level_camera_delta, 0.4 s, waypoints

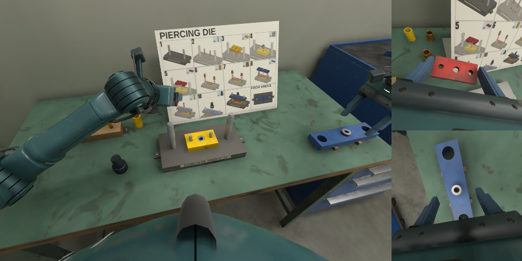R 486 374 384, -24 97 -6, -23 1 97, 78. L -97 317 437, 13 60 79, 99 0 -16, 92. Base. Head 0 47. Camera 1306, 0 73 68, 100 0 0

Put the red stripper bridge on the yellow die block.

R500500500 L597498430499471499490 B500500500
